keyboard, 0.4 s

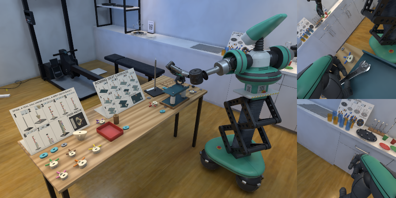R 1025 771 2127, -29 94 19, 54 -1 84, 34, tips 16 13 110, 15 80 110, 6 44 74, -10 40 66, -21 39 60. L 291 820 1713, 1 100 0, -90 1 -44, 2, tips 18 -33 107, 18 -58 108, 7 -44 66, -10 -40 58, -21 -40 53. Base. Camera 940, 0 49 87, 100 -1 0

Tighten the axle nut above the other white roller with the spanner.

L> a7 r1 w9 x2 middle 0 -1 -1 ring -1 -1 0
